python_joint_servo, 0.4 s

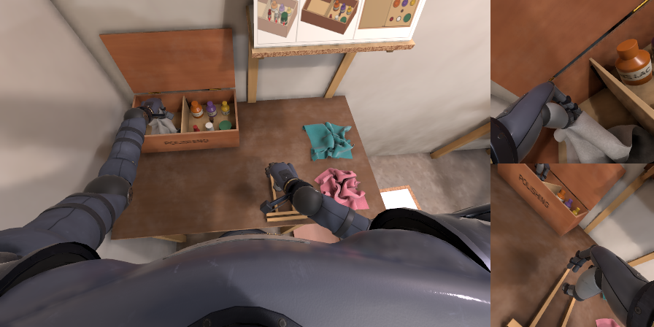R joints -15 35 -41 122 -17 -53 48, 336 -128 106, 12 4 -99, 97 22 13, 30, tips 15 24 125, 24 69 125, 6 69 125, -10 41 66, -21 39 59. L joints 33 12 -9 42 25 -25 -12, 698 294 62, 22 -1 -98, -98 3 -22, 0, tips 14 -40 124, 24 -47 125, 6 -49 126, -10 -42 56, -22 -42 51. Torso joints 893. Base. Head -6 66. Camera 110 -6 781, 41 -4 -91, -10 -100 0
right.servo_j([-0.266, 0.617, -0.719, 2.137, -0.293, -0.926, 0.846])
right.gripper.move(0.030)
right.move_thumb(0.015, 0.024, 0.125)
right.move_index(0.024, 0.069, 0.125)
right.move_middle(0.006, 0.069, 0.125)
right.move_ring(-0.010, 0.041, 0.066)
right.move_little(-0.021, 0.039, 0.059)
left.servo_j([0.573, 0.211, -0.151, 0.731, 0.439, -0.439, -0.211])
left.gripper.move(0.000)
left.move_thumb(0.014, -0.040, 0.124)
left.move_index(0.024, -0.047, 0.125)
left.move_middle(0.006, -0.049, 0.126)
left.move_ring(-0.010, -0.042, 0.056)
left.move_little(-0.022, -0.042, 0.051)
torso.move(0.893)
base.move(0.000, 0.000, 0.000)
head.move(-0.100, 1.149)

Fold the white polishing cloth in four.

right.move_thumb(0.015, 0.023, 0.124)
right.move_index(0.023, 0.070, 0.126)
right.move_ring(-0.010, 0.041, 0.065)
left.servo_j([0.712, 0.190, -0.238, 0.405, 0.740, -0.246, -0.473])
left.move_thumb(0.022, -0.086, 0.095)
left.move_index(0.016, -0.026, 0.113)
left.move_middle(0.003, -0.025, 0.110)
left.move_little(-0.021, -0.041, 0.051)
